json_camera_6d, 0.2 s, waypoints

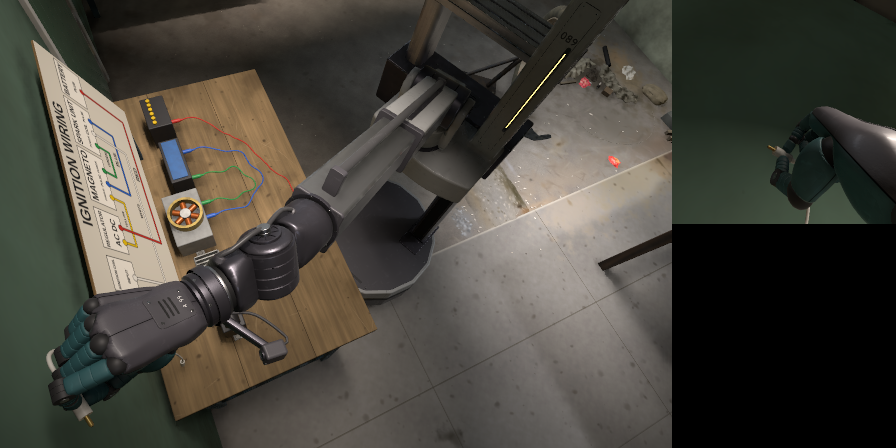R -238 161 371, -76 65 -2, -15 -21 -96, 0, tips 18 38 104, 19 57 103, 7 33 70, -8 29 64, -17 31 56. Base. Camera 2019, 14 -40 -91
{"arm": {"position": [-0.238, 0.161, 0.371], "rotation": [0.630, 0.730, -0.263, -0.154, -0.215, -0.964], "gripper": 0.000, "thumb": [0.018, 0.038, 0.104], "index": [0.019, 0.057, 0.103], "middle": [0.007, 0.033, 0.070], "ring": [-0.008, 0.029, 0.064], "little": [-0.017, 0.031, 0.056]}, "base": [0.000, 0.000, 0.000]}

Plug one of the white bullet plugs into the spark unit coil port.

{"arm": {"position": [-0.239, 0.161, 0.371], "rotation": [0.630, 0.730, -0.263, -0.154, -0.215, -0.964], "gripper": 0.000, "thumb": [0.020, 0.055, 0.092], "index": [0.023, 0.042, 0.093], "middle": [0.007, 0.033, 0.070], "ring": [-0.008, 0.029, 0.063], "little": [-0.017, 0.031, 0.057]}, "base": [-0.001, 0.000, 0.000]}
